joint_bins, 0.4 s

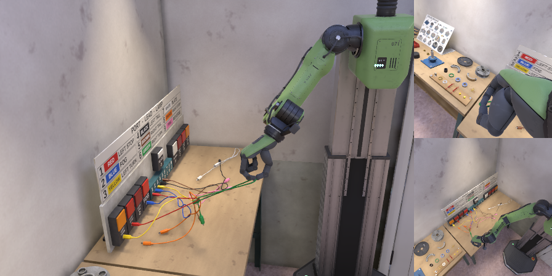R joints 17 36 102 -98 82, 526 -447 332, 27 2 -96, 15 -99 2, 0, tips 17 37 106, 19 50 109, 7 45 63, -10 44 55. Torso joints 939. Base. Camera 1496 -433 877, -91 -14 -39, -13 99 -4

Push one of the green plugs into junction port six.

127 127 134 128 122 0 128 128 128 128 128 128 128 128 128 128 128 128 128 128 128 128
